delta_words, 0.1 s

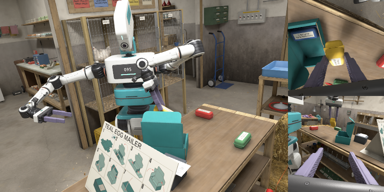R -509 489 1104, 97 18 -15, -15 0 -99, 72. L 50 458 1065, 32 94 -10, 28 0 96, 47. Base. Camera 671, -4 34 94, 99 10 0

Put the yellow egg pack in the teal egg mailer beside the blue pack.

R right 0 tipaway 0 L right 4 up 1 near 35 cw 14 close 2 B500500500
